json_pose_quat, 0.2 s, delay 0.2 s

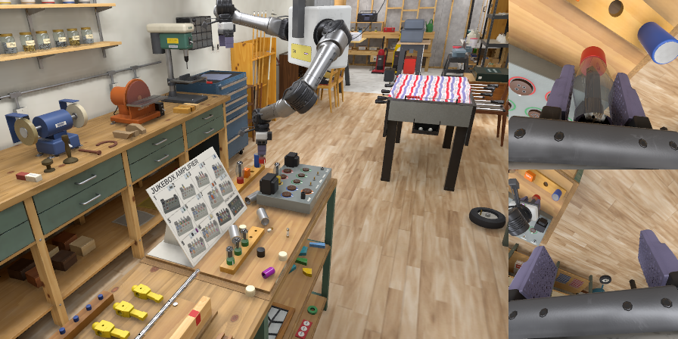R 415 -171 628, 0 0 -100, 0 -100 0, 94. L 351 120 156, 1 0 -100, -42 -91 0, 41. Base. Camera 988 1691 808, -32 -86 -41, -93 36 -2
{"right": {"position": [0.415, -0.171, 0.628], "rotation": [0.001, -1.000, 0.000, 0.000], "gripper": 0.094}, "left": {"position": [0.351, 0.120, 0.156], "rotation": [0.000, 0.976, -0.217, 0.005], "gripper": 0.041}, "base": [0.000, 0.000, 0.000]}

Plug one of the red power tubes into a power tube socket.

{"right": {"position": [0.415, -0.170, 0.627], "rotation": [0.000, -1.000, 0.000, 0.000]}, "left": {"position": [0.272, 0.210, 0.173], "rotation": [0.002, 0.999, -0.045, 0.005], "gripper": 0.031}}
